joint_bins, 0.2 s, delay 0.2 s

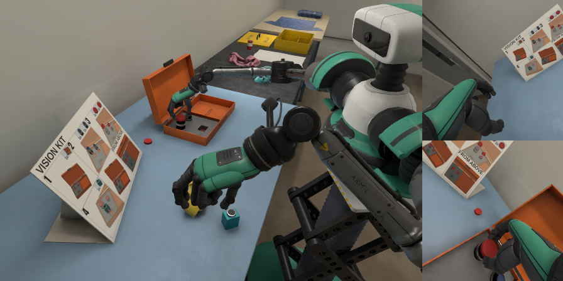R joints 51 66 -47 83 69 -53 8, 578 -421 935, 0 0 -100, 100 8 0, 36, tips 14 19 124, 24 70 125, 6 70 125, -10 43 56, -22 41 51. L joints 77 73 -46 116 69 -82 38, 500 298 1178, 14 0 -99, -99 0 -14, 56, tips 15 -11 124, 24 -82 125, 6 -83 125, -10 -40 66, -21 -39 60. Torso joints 294. Base. Camera 530 645 1555, -7 -82 -57, -100 5 6

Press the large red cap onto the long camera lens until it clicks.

126 127 128 127 127 130 128 53 128 131 127 128 125 127 128 125 127 128 128 128 128 128 128 128 128 128 128 128 128 128 149 128 128 128 128 128 128 128 128 128 128 128 128 128 128 128 128 128 128 128
